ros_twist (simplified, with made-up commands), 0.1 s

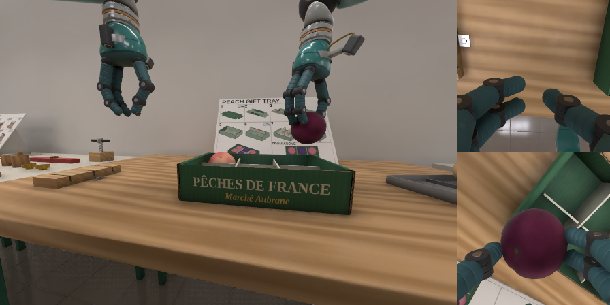R 544 -76 148, -4 3 -100, -69 72 5, 56, tips 0 -37 146, 12 36 147, -12 36 147. L 453 293 170, 1 0 -100, 1 -100 0, 15, tips 0 17 146, 12 -16 147, -12 -15 147. Base. Camera 179 20 115, 97 21 -12, 21 -98 0

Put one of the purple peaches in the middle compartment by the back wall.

right_twist: {linear: {x: -0.028, y: 0.253, z: -0.042}, angular: {x: 0.05, y: 0.02, z: 0.15}}
right_gripper: {position: 0.041}
right_thumb: {thumb_x: 0.000, thumb_y: 0.000, thumb_z: 0.000}
right_index: {index_x: 0.000, index_y: 0.000, index_z: 0.000}
right_middle: {middle_x: 0.000, middle_y: 0.000, middle_z: 0.000}
left_twist: {linear: {x: 0.000, y: 0.000, z: 0.000}, angular: {x: 0.00, y: 0.00, z: 0.00}}
left_gripper: {position: 0.016}
left_thumb: {thumb_x: 0.000, thumb_y: 0.000, thumb_z: 0.000}
left_index: {index_x: 0.000, index_y: 0.000, index_z: 0.000}
left_middle: {middle_x: 0.000, middle_y: 0.000, middle_z: 0.000}
cmd_vel: {linear: {x: 0.000, y: 0.000}, angular: {z: 0.00}}
